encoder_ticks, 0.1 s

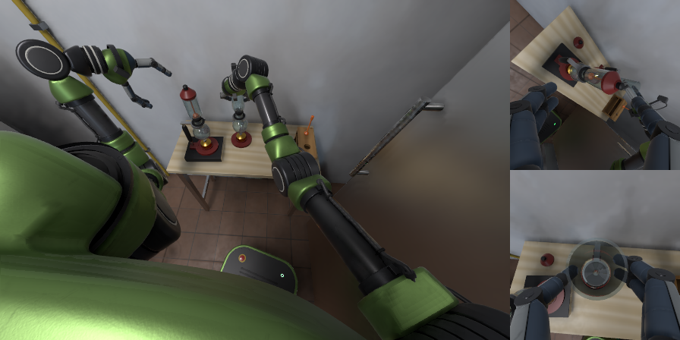R joints -41 62 52 29 -73 93, 689 337 278, 55 22 -81, 43 -90 5, 50, tips 0 -33 144, 12 34 146, -12 35 147. L joints 59 42 117 81 -104 153, 474 521 411, 52 -20 -83, 70 -45 55, 108, tips 0 63 145, 12 -62 147, -12 -61 147. Torso joints 501. Camera 98 28 751, 49 18 -85, 36 -93 0
1584,2756,2634,2382,1212,3104,50,0,-33,144,12,34,146,-12,35,147,2720,2531,3382,2971,865,3790,108,0,63,145,12,-62,147,-12,-61,147,501

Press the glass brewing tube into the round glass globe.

1585,2743,2629,2385,1228,3094,35,0,3,130,12,2,136,-12,2,137,2720,2531,3382,2970,865,3790,108,0,63,145,12,-62,147,-12,-62,147,501
